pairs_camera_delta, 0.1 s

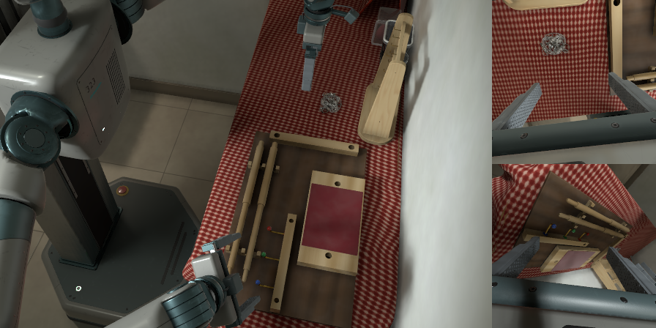R -5 222 1054, 35 -6 93, -30 -95 5, 128. L 176 -261 1358, 0 59 81, -21 79 -58, 128. Base. Camera 1113, 0 -59 -80

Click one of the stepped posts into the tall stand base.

R: position x=+31 y=-55 z=+40 rotation rx=+0.5 ry=-0.9 rz=-11.2 | L: position x=+0 y=+0 z=+0 | base forward=+0 left=+0 turn_left=+0.0
